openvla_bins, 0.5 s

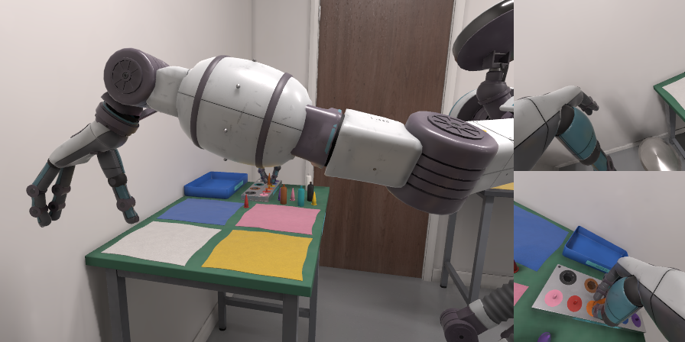R 54 36 1475, 0 98 21, -88 -10 47, 6, tips 21 44 153, 29 71 154, 6 69 154. L -288 74 587, 0 98 21, 100 1 -5, 119, tips 21 13 152, 30 -130 154, 6 -130 154. Base. Camera 413, 0 -98 -21

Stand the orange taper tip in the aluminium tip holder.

128 136 130 129 128 130 0 128 128 128 128 128 128 128 128 128 128 128 128 128 128 128 255 128 128 128 128 128 128 128 128 128 128 128 128
